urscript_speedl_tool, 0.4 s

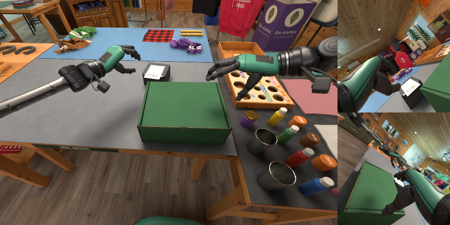R 169 279 346, -44 89 16, -83 -47 31, 96, tips 15 -12 123, 21 105 124, 4 106 126, -13 107 122, -28 104 102. L -138 290 512, 48 64 60, -40 77 -50, 34, tips 15 -22 125, 21 -71 125, 4 -71 125, -13 -71 122, -28 -74 109. Base. Head 6 40. Camera 470, -1 75 66, 100 1 0

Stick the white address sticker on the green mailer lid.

speedl(in_tool([0.000, 0.000, 0.000, 0.00, 0.00, 0.00]), a=5) # right
rq_move(0) # right
set_thumb([0.000, 0.000, 0.000]) # right
set_index([0.000, 0.000, 0.000]) # right
set_middle([0.000, 0.000, 0.000]) # right
set_ring([0.000, 0.000, 0.000]) # right
set_little([0.000, 0.000, 0.000]) # right
speedl(in_tool([-0.003, 0.026, 0.064, 0.00, 0.00, 0.00]), a=5) # left
rq_move(165) # left
set_thumb([0.000, 0.000, 0.000]) # left
set_index([0.000, 0.000, 0.000]) # left
set_middle([0.000, 0.000, 0.000]) # left
set_ring([0.000, 0.000, 0.000]) # left
set_little([0.000, 0.000, 0.000]) # left
set_base([0.000, 0.000, 0.000])
set_head([0.00, 0.00])
